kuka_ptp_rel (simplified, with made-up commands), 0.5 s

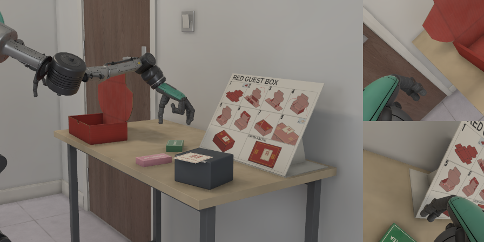R joints 61 38 -50 71 28 -74 58, 665 -328 850, 0 1 -100, 84 -55 0, 80, tips 15 -1 125, 24 94 126, 6 94 126, -10 40 65, -21 39 59. L joints 3 48 4 131 44 -79 18, 441 274 895, 1 -1 -100, -98 18 -1, 79, tips 15 0 124, 24 -94 125, 7 -94 125, -10 -40 66, -21 -39 59. Torso joints 242. Base. Camera -263 -1647 1146, 58 80 -18, 81 -59 1

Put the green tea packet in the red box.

R: PTP_REL {A1 0.55, A2 -0.98, A3 -0.09, A4 -1.58, A5 -1.03, A6 -0.38, A7 1.03}
R: GRIP(80.1)
L: GRIP(79.4)
